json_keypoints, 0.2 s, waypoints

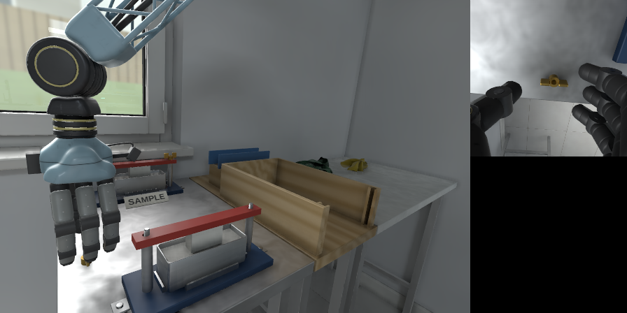R 768 179 904, -2 0 -100, -96 27 2, 79, tips 0 -47 176, 30 45 178, 0 55 178, -30 45 178. Camera 345 354 1147, 53 -82 -21, -83 -56 7
{"arm": {"points": [770.3, 179.1, 1023.8, 815.4, 165.9, 902.8, 720.6, 192.7, 904.7], "thumb": [0.0, -46.6, 175.7], "index": [30.3, 45.0, 177.9], "middle": [0.0, 55.3, 178.1], "ring": [-30.3, 44.9, 177.8]}}

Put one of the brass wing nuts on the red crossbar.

{"arm": {"points": [770.4, 179.2, 1023.2, 816.6, 165.3, 902.2, 719.6, 193.6, 904.2], "thumb": [0.0, -49.3, 175.9], "index": [30.3, 47.1, 177.9], "middle": [0.0, 55.0, 178.1], "ring": [-30.3, 47.0, 178.0]}}
